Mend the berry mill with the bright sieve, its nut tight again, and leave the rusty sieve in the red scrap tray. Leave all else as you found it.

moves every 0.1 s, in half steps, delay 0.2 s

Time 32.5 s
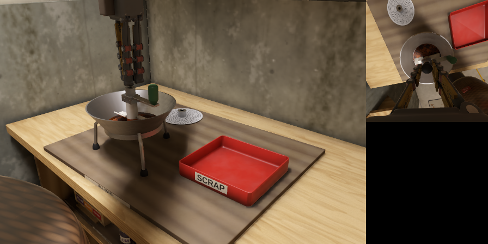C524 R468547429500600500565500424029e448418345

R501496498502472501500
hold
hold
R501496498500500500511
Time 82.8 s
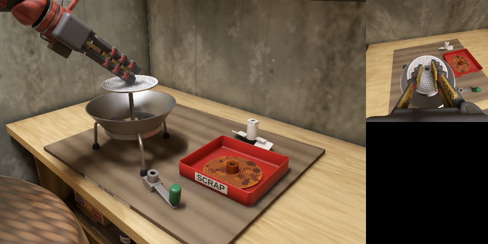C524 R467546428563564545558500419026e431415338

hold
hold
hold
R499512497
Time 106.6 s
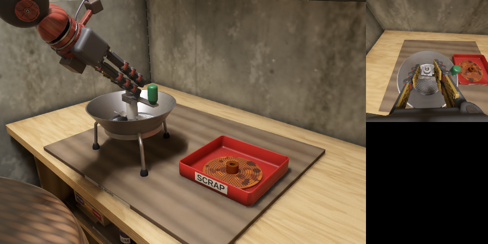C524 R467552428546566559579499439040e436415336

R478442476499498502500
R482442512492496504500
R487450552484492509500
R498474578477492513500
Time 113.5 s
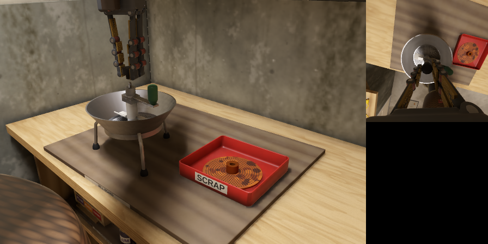C524 R468544430502600502590499457029e449407350

R502500497499498502500
R503504495498496503500
R503506495498494503500
R501508496
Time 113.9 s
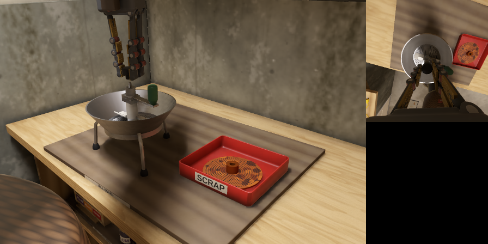C524 R468545429502600501590499457029e449407351

R499508497
R499508497
hold
hold
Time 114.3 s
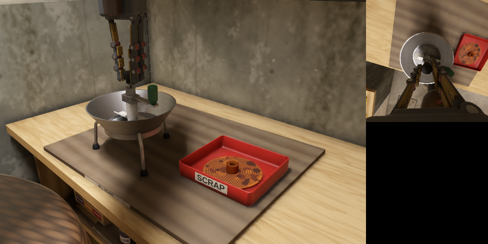C524 R468547429501600500591500459029e449408352

R501502498500546500500
R501498498500592500500
R501496498500618500500
R501496498500620500500
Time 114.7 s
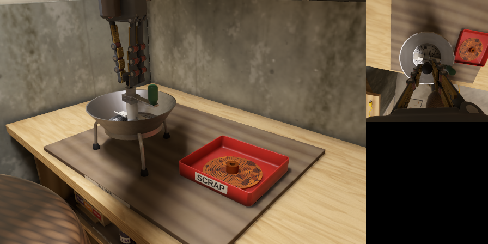C524 R468548429500600500582500443029e450409353

R501496498500620500500
R501496498500620500500
R501496498500620500500
R502496497501620498500
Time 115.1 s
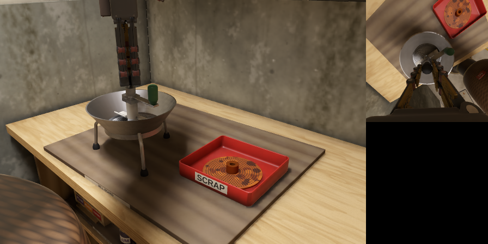C524 R468548429500600500513500401029e450409353

R502496497501618498500
R502496497500618500500
R502496497502620501500
R502496497501620498500
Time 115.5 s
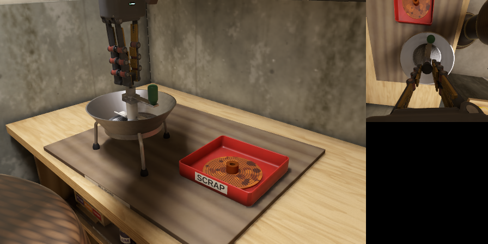C524 R468548429500600500436500423029e450409353

R501496498501620498500
R501496498500620500500
R501496498501620498500
R501496498501618498500
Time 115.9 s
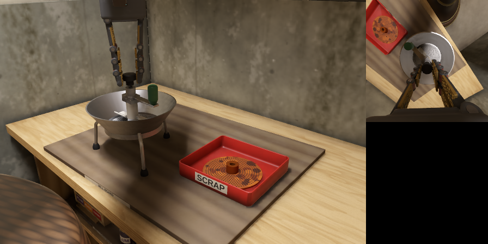C524 R468548429500600500400500496029e450409353

R501496498501618498500
R501496498501620498500
R501496498501620498500
R501496498501620498500
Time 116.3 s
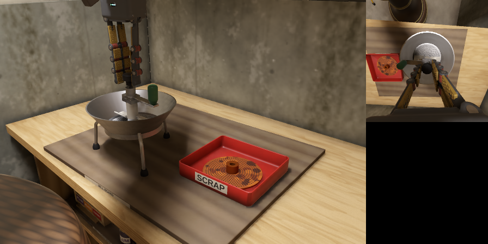C524 R468548429500600500429500571029e450409353

R501496498501620498500
R501496498500620500500
R501496498500618500500
R501496498500618500500
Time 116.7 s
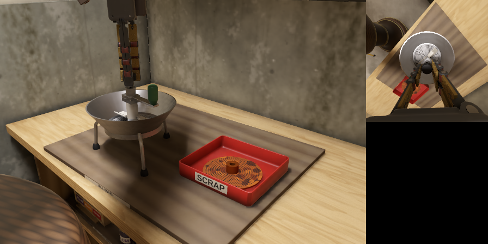C524 R468548429500600501505499600029e450409352

R501496498500620500500
R501496498500620500500
R501496498500620500500
R501496498500612500500
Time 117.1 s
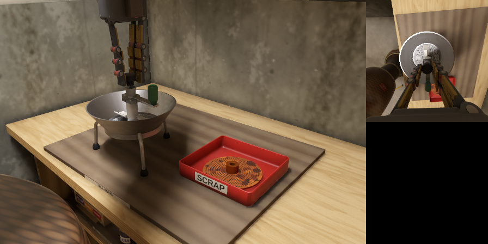C524 R468548429500600501577499564029e450409352

R501496498500574500500
hold
hold
hold
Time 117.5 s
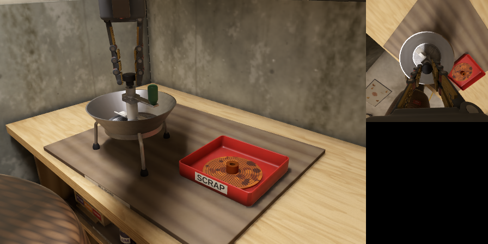C524 R468548429500600500600500506029e450410352

R501496498500500500511
hold
hold
hold
hold
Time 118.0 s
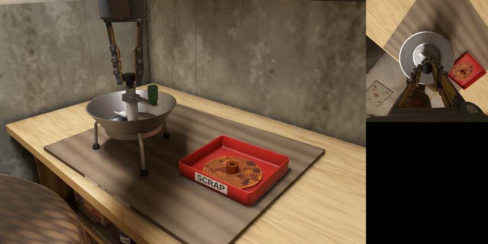C524 R468548429500600500600500505029e450410352

hold
hold
hold
R501496496500474500500
R502496497500432500500
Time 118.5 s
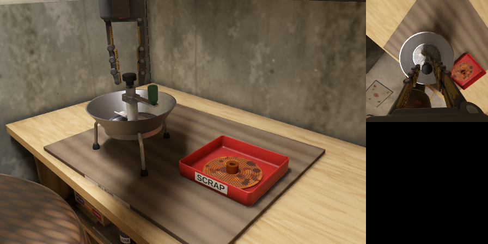C524 R468548429500600500600500505040e450410352

R501496498500396500500
R501496498500384500500
R499496497500382500500
R502496497500382500500
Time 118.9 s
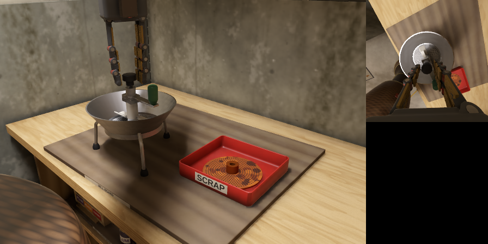C524 R468548429501600500585499553040e449410352

R502496497500380500500
R502496497499380502500
R501496498499382502500
R501498498500382500500
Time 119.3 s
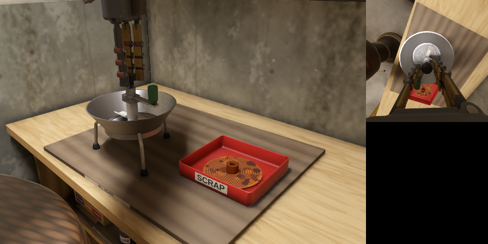C524 R468548429501600501519499598040e449410352

R501498496500382500500
R501496496500382500500
R501496496500382500500
R501496498500380500500
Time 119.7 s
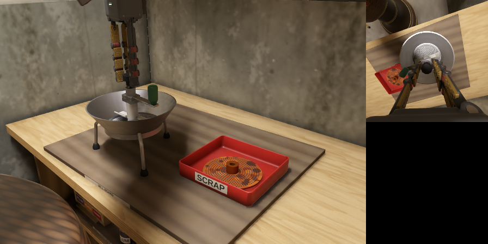C524 R468548429501600500441500581040e449410352

R501496498500380500500
R501496498500382500500
R501496496500382500500
R501496496500382500500
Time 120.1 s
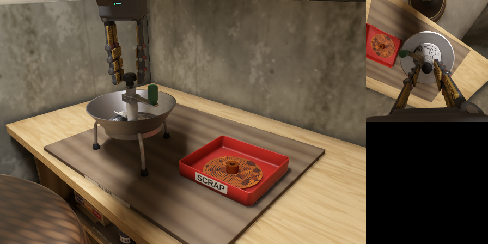C524 R468548429500600501401500511040e449410352

R501496498500382500500
R501496498500382500500
R501496498500380500500
R502496497500380500500
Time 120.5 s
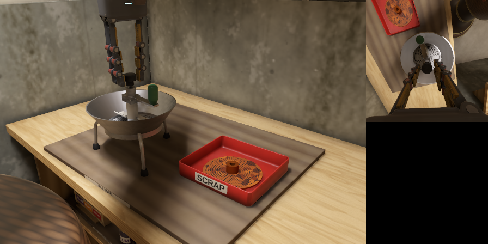C524 R468548429500600501424501435040e449410351

R501496496500382500500
R501496496500382500500
R499496497500406500500
R501496498500450500500
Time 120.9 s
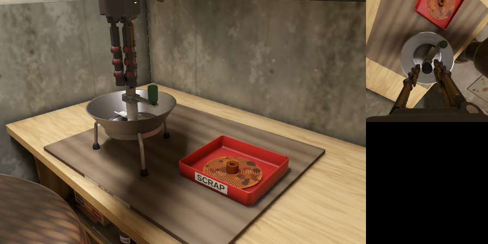C524 R468548429500600501497501400040e449410351

hold
hold
R502498497500500500478
hold
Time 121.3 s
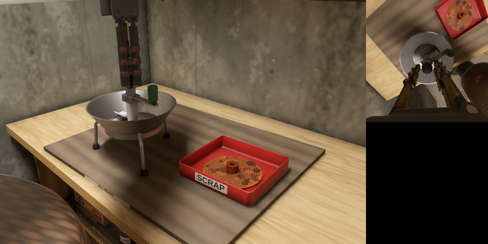C524 R468547429500600500529500404040e449410351

hold
R499496497
hold
hold
hold
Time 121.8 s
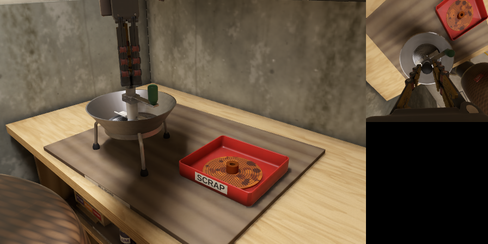C524 R468548429500600500529500404031e449410352

hold
hold
hold
R499496497500524500500
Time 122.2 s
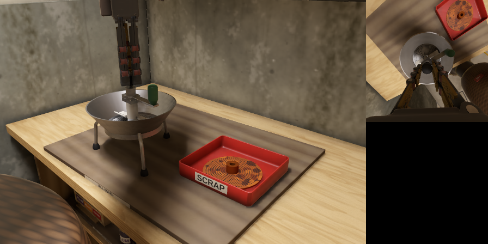C524 R468548429500600500529500404030e449410351

R499496497500568500500
R499496497502604501500
R499496497500616500500
R499496497500618500500
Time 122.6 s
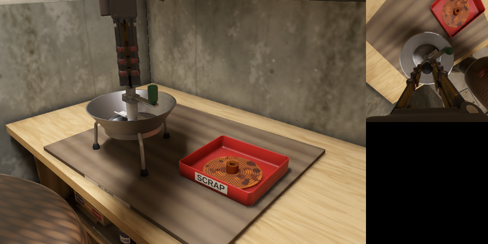C524 R468548429500600500510500401029e449410352

R499496497500618500500
R501496498502620501500
R501496498501620498500
R501496498501618498500
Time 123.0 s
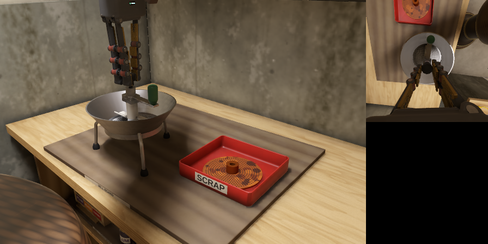C524 R468548429500600500435500424029e449410351

R501496498501616498500
R501496498501618498500
R501496498501618498500
R501496498501618498500
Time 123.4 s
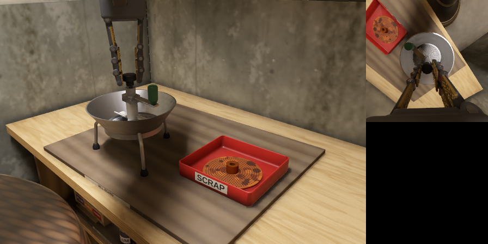C524 R468548429500600500400500495029e449410352

R501496498501618498500
R501496498501618498500
R501496498501616498500
R501496498501616498500
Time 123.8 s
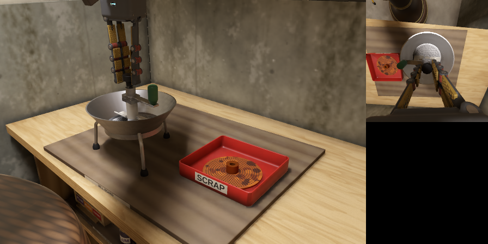C524 R468548429500600500428499570029e449410351

R501496498500616500500
R501496498500618500500
R501496498500618500500
R501496498500618500500
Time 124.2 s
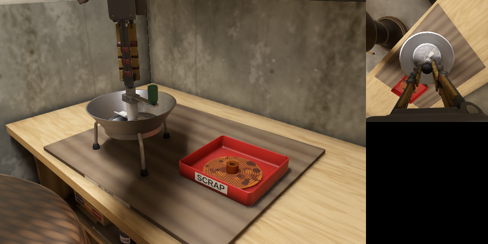C524 R468548429500600501501499600029e449411351

R501496498500618500500
R502496497500618500500
R502496497500616500500
R502496497500592500500
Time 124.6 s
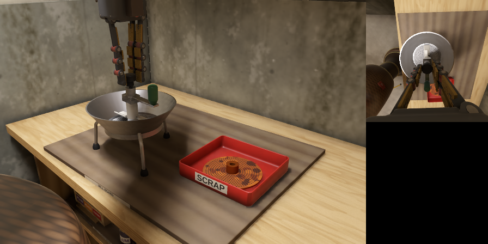C524 R468548429500600501574499567029e449411351

R502496497500550500500
hold
hold
hold
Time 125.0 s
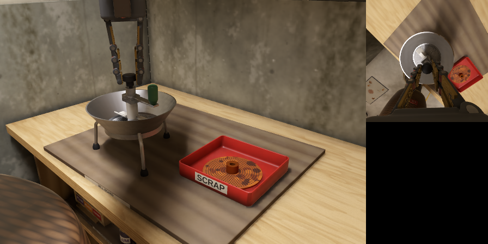C524 R468548429500600501599500512029e449411351

R502496497500500500511
hold
hold
hold
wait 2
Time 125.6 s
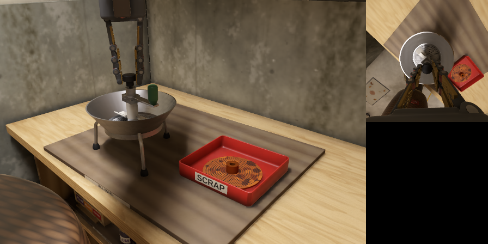C524 R468548429500600501599500511032e449411351

hold
hold
R499498497500476500500
R499498497500432500500
R499496497500398500500
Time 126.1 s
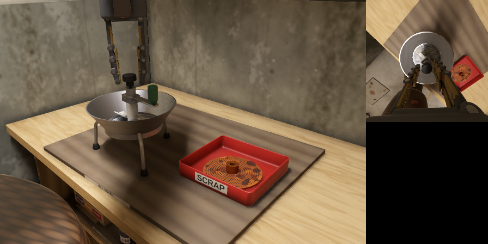C524 R468548429500600501599500511041e449411351

R502496497500384500500
R502496497500382500500
R502496497500382500500
R501496498500384500500
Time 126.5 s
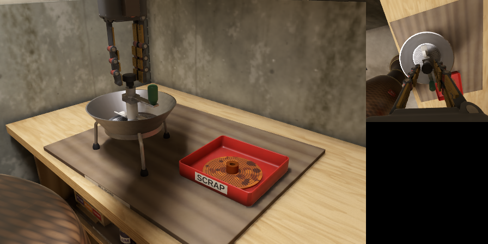C524 R468548429500600501576499565041e449411351

R499496497500384500500
R499498497500384500500
R502498497500382500500
R502498497500382500500
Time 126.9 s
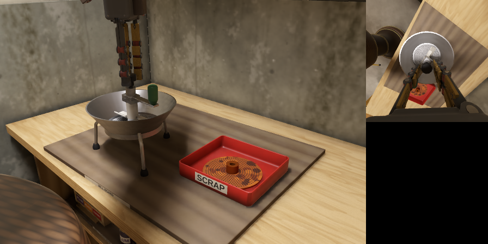C524 R468548429501600501505499600041e449411351

R502496497500382500500
R499496497500384500500
R501496496500384500500
R502498497498384499500
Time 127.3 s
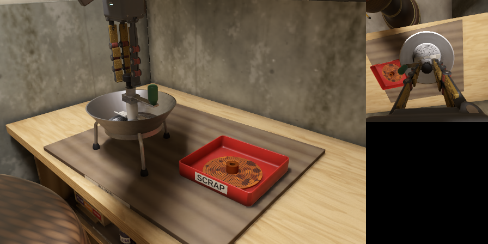C524 R468548429500600501430500572041e449411351

R502498497498382499500
R501498498500382500500
R501496498500382500500
R501496498500384500500
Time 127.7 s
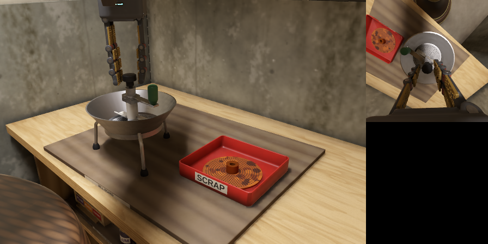C524 R468548429501600500400501499041e449411351

R499496497500384500500
R499496497500384500500
R502496497500382500500
R502496497500382500500
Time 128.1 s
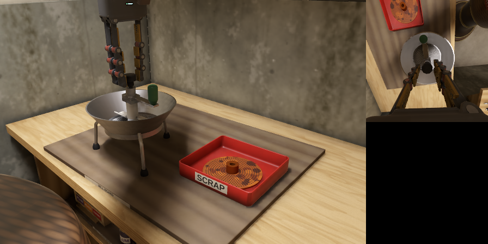C524 R468548429500600500432501426041e449411351

R501496498500384500500
R501496498500408500500
R501498498500450500500
hold
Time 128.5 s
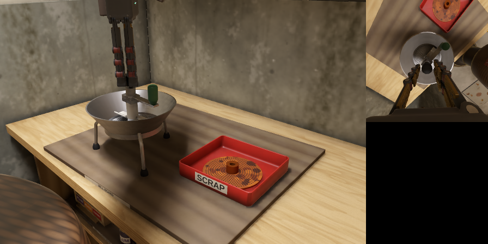C524 R468548429501600500507500400041e449411351

hold
R501496496500500500478
hold
hold
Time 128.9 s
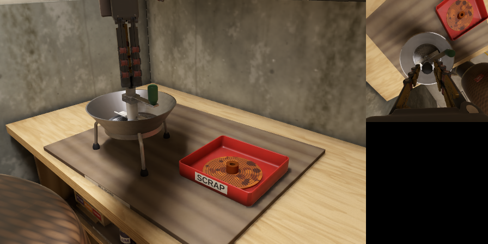C524 R468548429501600500529500404041e449411351

R501496498
hold
hold
hold
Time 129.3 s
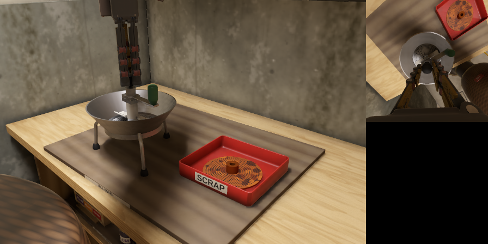C524 R468548429501600500529500404031e449411351

hold
hold
hold
R501496498502526501500
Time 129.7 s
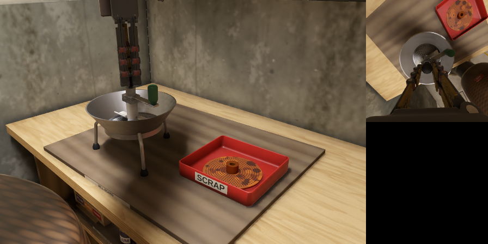C524 R468548429501600500529500404030e449411351

R501496498502568501500
R501496498500602500500
R501496498500614500500
R501496498500618500500
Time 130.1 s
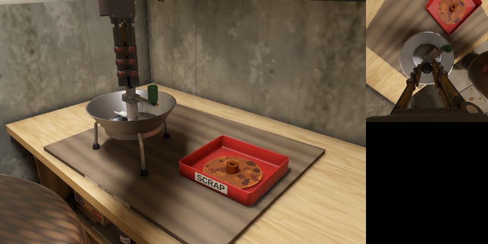C524 R468548429500600500500500400029e449411351

R501496498502618501500
R501496498501618498500
R501496498501616498500
R501496498500616500500
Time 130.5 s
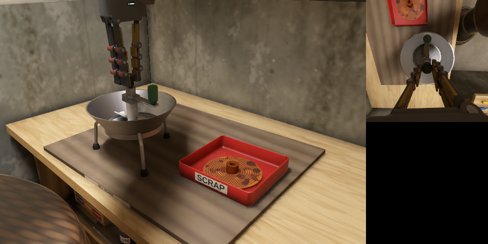C524 R468548429500600500427500431029e449411351

R502496497503618499500
R502496497503618499500
R501496498501618498500
R501496498500618500500
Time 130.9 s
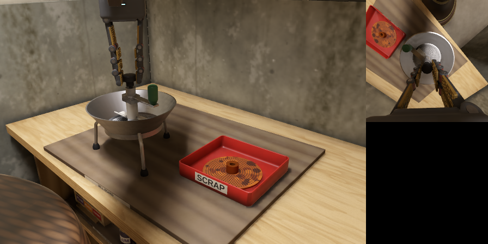C524 R468548429500600500400500506029e449412351

R501496498501618498500
R501496498501616498500
R501496498501616498500
R501496498500618500500
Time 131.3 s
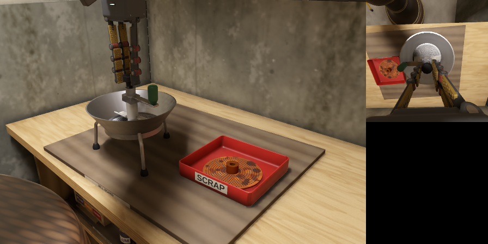C524 R468548429500600500436500577029e449412351

R501496498500618500500
R501496498500618500500
R501496498500616500500
R501496498500616500500
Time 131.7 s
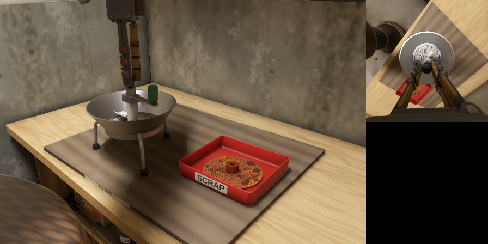C524 R468548429500600501512499599029e449412351

R501496498500618500500
R501498498500618500500
R501498498500618500500
R501496498500592500500
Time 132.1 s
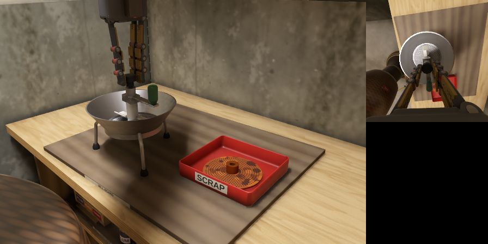C524 R468548429500600501580500559029e449412350

R501496498500550500500
hold
hold
hold
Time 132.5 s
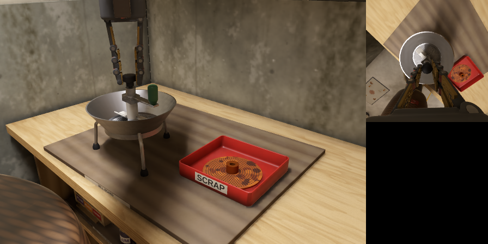C524 R468548429500600500599500511029e449412350

R501496498500498500511
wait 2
R501496498500500500500
hold
R501498496
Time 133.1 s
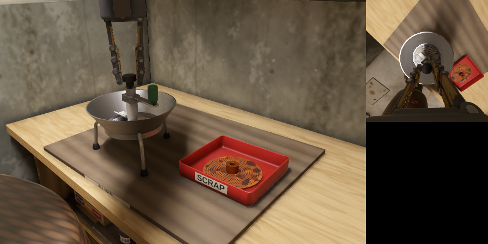C524 R468548429500600501599500511035e449412350

R501498496500474500500
R501498496500432500500
R501496498500398500500
R501496498500384500500
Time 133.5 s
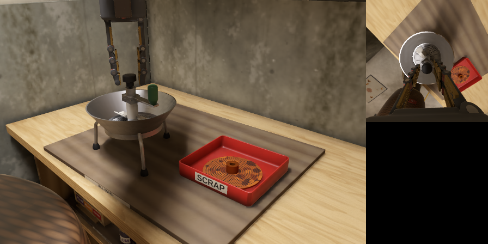C524 R468548429501600500598499522040e449412350

R502496497500382500500
R501498496499382502500
R501496496499384502500
R501498498500384500500
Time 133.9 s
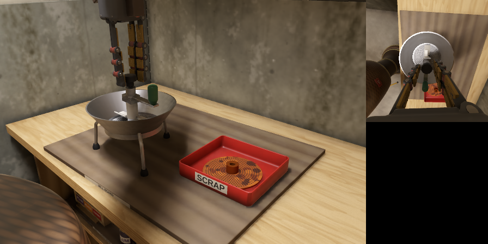C524 R468548429501600501553499585040e449412350

R501496498500384500500
R501498496500382500500
R502496497500382500500
R502498497500382500500
